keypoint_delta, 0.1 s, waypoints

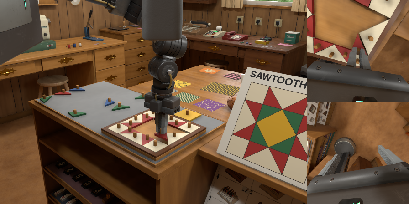R 3 16 222, 0 100 0, 3 0 -100, 110. L 29 450 880, 0 100 0, 81 0 -58, 11. Base. Camera 1318, 0 37 93, 100 0 0

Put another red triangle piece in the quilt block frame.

R501501500 L502518498491500506509500494 B500500500
